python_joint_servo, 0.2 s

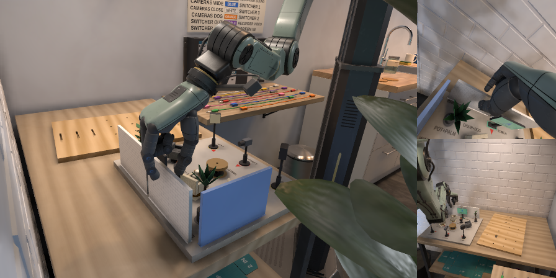R joints -79 32 72 -21 -70 32, 269 692 130, 3 4 -100, 67 74 6, 15, tips 19 33 148, 20 81 150, 8 52 82, -14 51 73. Torso joints 763. Base. Camera 60 1111 397, 27 -88 -40, -95 -32 5
arm.servo_j([-1.377, 0.563, 1.259, -0.360, -1.217, 0.563])
arm.gripper.move(0.015)
arm.move_thumb(0.019, 0.033, 0.148)
arm.move_index(0.020, 0.081, 0.150)
arm.move_middle(0.008, 0.052, 0.082)
arm.move_ring(-0.014, 0.051, 0.073)
torso.move(0.763)
base.move(0.000, 0.000, 0.000)

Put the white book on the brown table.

arm.servo_j([-1.378, 0.562, 1.263, -0.360, -1.219, 0.563])
arm.gripper.move(0.016)
arm.move_thumb(0.019, 0.031, 0.149)
arm.move_middle(0.008, 0.050, 0.087)
arm.move_ring(-0.014, 0.049, 0.077)
